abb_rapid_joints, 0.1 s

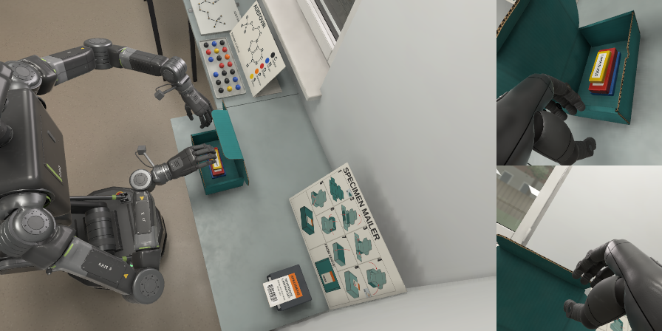R joints 48 35 -73 125 -38 -72 87, 506 -55 231, 83 18 -53, 54 -1 84, 31, tips 15 24 124, 21 70 126, 4 69 125, -13 70 121, -27 72 109. L joints 56 42 -52 95 74 -65 -13, 520 149 115, -2 -5 -100, -60 80 -3, 41, tips 15 -20 124, 21 -74 125, 4 -78 127, -13 -75 121, -27 -77 109. Torso joints 277. Base. Camera 394 -531 1200, 22 37 -90, 95 -31 10
T_ROB_R: MoveAbsJ [47.8,35.3,-73.0,125.2,-38.3,-72.3,86.8], vmax, fine, tool0;
T_ROB_R: g_MoveTo 30.6;
T_ROB_R: Set_thumb [15.1,24.0,124.1];
T_ROB_R: Set_index [21.0,69.7,125.6];
T_ROB_R: Set_middle [4.3,69.4,125.4];
T_ROB_R: Set_ring [-12.7,70.1,121.4];
T_ROB_R: Set_little [-26.9,71.9,109.4];
T_ROB_L: MoveAbsJ [55.6,42.2,-51.5,95.1,74.5,-64.9,-13.1], vmax, fine, tool0;
T_ROB_L: g_MoveTo 41.3;
T_ROB_L: Set_thumb [15.1,-19.6,124.0];
T_ROB_L: Set_index [20.8,-74.1,125.3];
T_ROB_L: Set_middle [4.1,-77.7,127.1];
T_ROB_L: Set_ring [-12.7,-75.0,121.4];
T_ROB_L: Set_little [-27.3,-76.6,108.9];
Set_torso [276.7];
Set_base [0.0,0.0,0.0];

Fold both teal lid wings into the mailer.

T_ROB_R: MoveAbsJ [49.7,41.0,-69.0,129.0,-23.4,-70.5,89.0], vmax, fine, tool0;
T_ROB_R: g_MoveTo 33.2;
T_ROB_R: Set_thumb [15.2,23.5,124.1];
T_ROB_R: Set_index [21.0,71.0,125.6];
T_ROB_R: Set_middle [4.3,70.7,125.4];
T_ROB_R: Set_ring [-12.7,71.5,121.4];
T_ROB_R: Set_little [-27.9,73.2,109.4];
T_ROB_L: MoveAbsJ [53.6,44.8,-48.5,96.0,75.7,-63.0,-5.4], vmax, fine, tool0;
T_ROB_L: g_MoveTo 40.7;
T_ROB_L: Set_thumb [15.2,-19.5,124.0];
T_ROB_L: Set_index [20.8,-74.3,125.4];
T_ROB_L: Set_middle [4.1,-74.7,125.1];
T_ROB_L: Set_ring [-12.7,-75.3,121.4];
T_ROB_L: Set_little [-27.3,-77.0,108.9];
Set_base [0.1,0.1,0.0];
